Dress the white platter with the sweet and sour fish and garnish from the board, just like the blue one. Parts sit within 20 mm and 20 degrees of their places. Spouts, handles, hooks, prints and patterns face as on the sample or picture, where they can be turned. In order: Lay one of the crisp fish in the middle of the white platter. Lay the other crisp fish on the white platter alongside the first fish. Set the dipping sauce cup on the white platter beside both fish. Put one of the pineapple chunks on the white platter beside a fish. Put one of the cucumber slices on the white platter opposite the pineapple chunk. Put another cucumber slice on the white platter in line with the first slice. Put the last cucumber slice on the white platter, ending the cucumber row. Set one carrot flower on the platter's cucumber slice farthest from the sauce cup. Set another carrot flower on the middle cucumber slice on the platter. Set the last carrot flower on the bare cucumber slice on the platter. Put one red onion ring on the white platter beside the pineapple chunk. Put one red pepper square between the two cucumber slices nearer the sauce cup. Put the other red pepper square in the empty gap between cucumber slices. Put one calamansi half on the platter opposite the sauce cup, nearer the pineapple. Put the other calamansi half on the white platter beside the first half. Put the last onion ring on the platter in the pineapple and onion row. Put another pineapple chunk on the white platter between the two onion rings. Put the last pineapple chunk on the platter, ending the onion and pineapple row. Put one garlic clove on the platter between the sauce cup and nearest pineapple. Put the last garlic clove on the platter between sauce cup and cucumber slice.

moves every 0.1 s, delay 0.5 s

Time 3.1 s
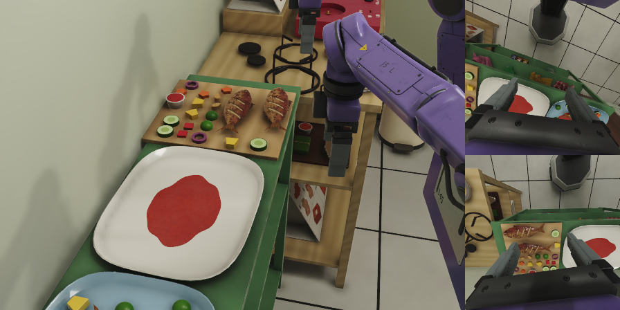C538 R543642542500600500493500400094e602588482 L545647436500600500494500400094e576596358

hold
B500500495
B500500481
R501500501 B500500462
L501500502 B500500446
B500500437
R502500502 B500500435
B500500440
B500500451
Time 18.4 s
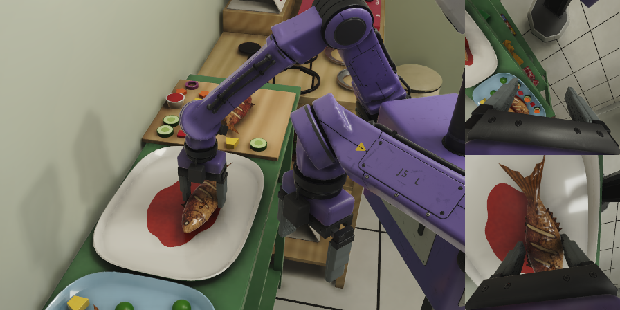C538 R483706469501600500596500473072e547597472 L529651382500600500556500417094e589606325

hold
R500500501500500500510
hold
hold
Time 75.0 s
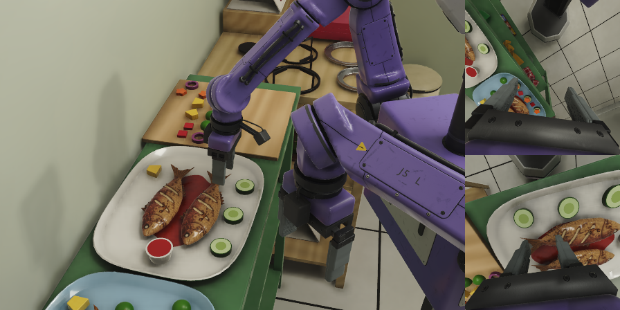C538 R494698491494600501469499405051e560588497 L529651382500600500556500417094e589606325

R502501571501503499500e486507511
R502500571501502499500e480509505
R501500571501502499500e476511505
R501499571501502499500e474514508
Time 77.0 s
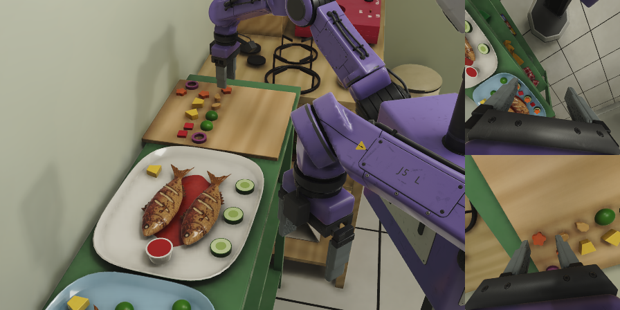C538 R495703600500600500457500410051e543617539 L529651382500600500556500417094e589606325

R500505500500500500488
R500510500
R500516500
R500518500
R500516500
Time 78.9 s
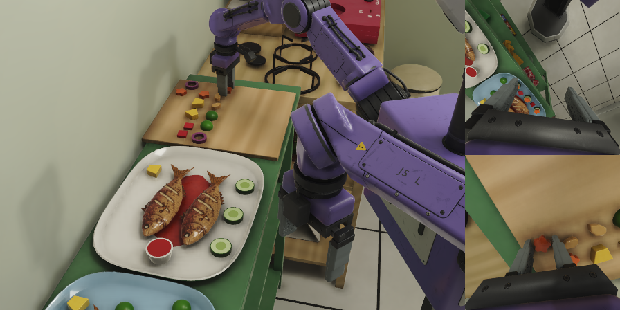C538 R494711601500600500457500409039e542621541 L529651382500600500556500417094e589606325

R501500500500500500497
hold
hold
R500499500500500500496
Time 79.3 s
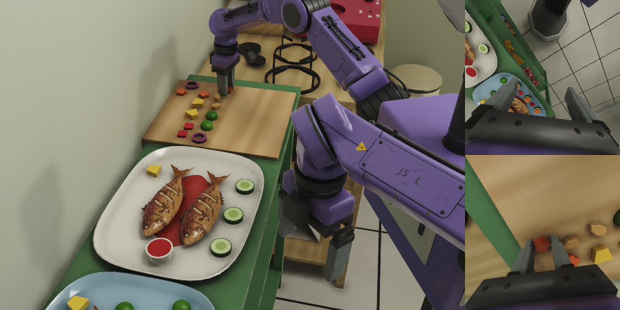C538 R494711601500600500457500409035e542621541 L529651382500600500556500417094e589606325

R500499500500500500509
R500496499
R500489499
R500480494
R501472484500501500500
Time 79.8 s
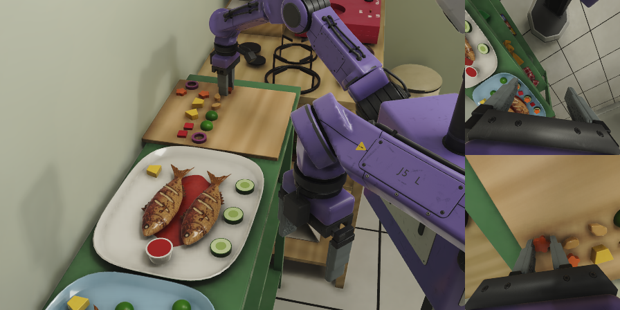C538 R494711601500600500457500409031e542621541 L529651382500600500556500417094e589606325

R503471469500503500500
R505475452499505500500
R506483440499506500500
R507491434499508499500
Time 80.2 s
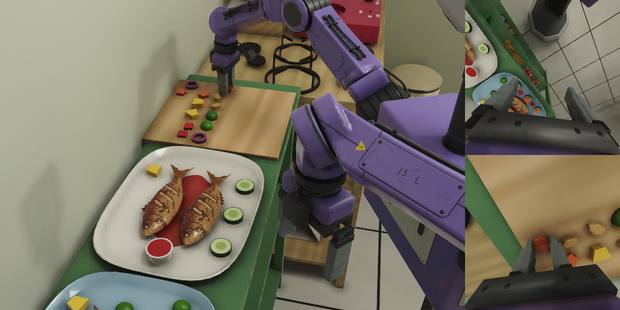C538 R494708601500600500458500409031e542620540 L529651382500600500556500417094e589606325

R507496432499508499500
R507499432499509499500
R507500432500508500500
R507500432500509500500
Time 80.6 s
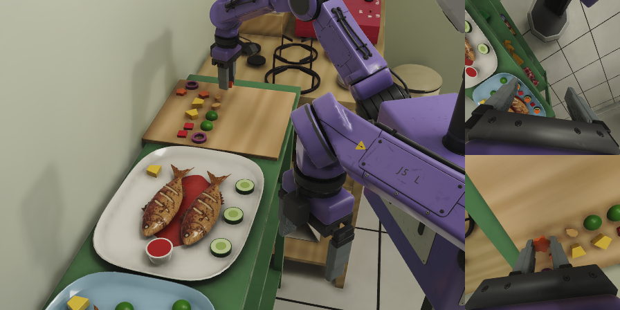C538 R496699587499600500453500412031e545607530 L529651382500600500556500417094e589605325

R507500431499508500500
R507500431499509500500
R507501431499509500500
R506501432499509499500
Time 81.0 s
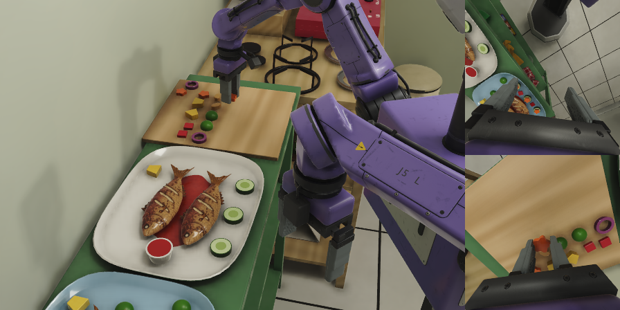C538 R498698564500600501444500417031e548597514 L529651382500600500556500417094e589605325

R506500432499508499500e514495453
R506500432499508500500e516497453
R507501431499508500500
R507502431499509500500
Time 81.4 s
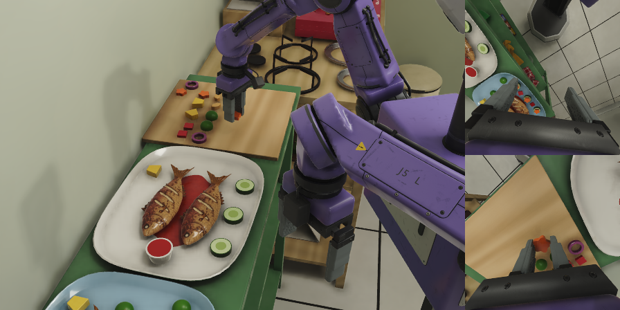C538 R501698540499600501436500423031e553591497 L529651382500600500556500417094e589605325

R507505433499508500500
R506509436499507500500e517502474
R505516448e508501491
R503524464e495500506
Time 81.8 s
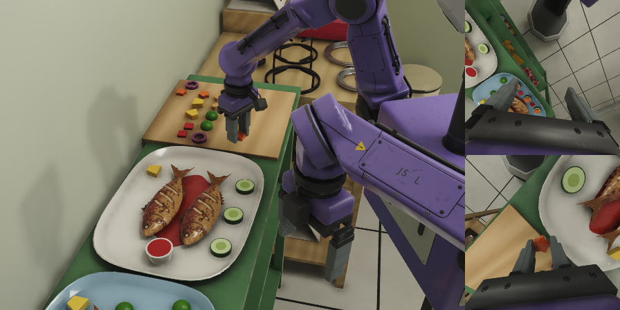C538 R504698516499600501429500430031e559590481 L529651382500600500556500417094e589605325

R502527480e486501513
R501524491499501500500
R500516497
R500508499
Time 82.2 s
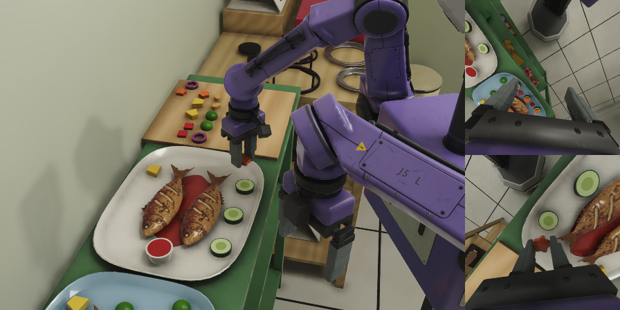C538 R506701495500600501423500436031e565590470 L529651382500600500556500417094e589605325

hold
hold
hold
hold
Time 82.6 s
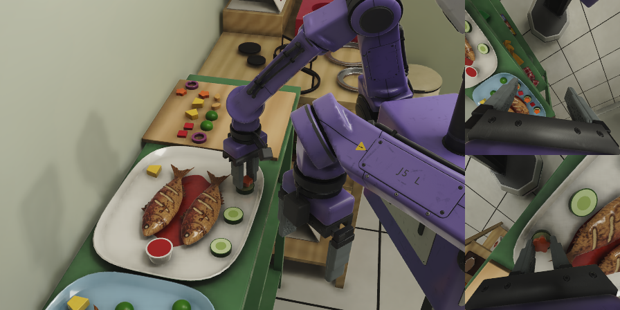C538 R507708490500600500422500437031e561591473 L529651382500600500556500417094e589606325

R500500500500500500510
R500500500500500500507
hold
hold
R500496500
